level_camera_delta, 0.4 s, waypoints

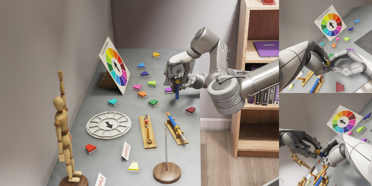R 114 922 1540, -52 -7 -85, -84 -9 53, 8, tips 16 37 134, 25 61 136, 7 61 135, -11 60 131. L 115 883 1534, -3 100 0, 96 3 -27, 23, tips 15 -32 134, 26 -70 135, 7 -71 135, -11 -44 71. Base. Camera 1025, -3 52 85, 100 5 0

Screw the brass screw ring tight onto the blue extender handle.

R500500500500500500492t495526490i497486495m500495497r500496498 L501500500500479501501t500500500i500500500m500500500r500500501 B500500500
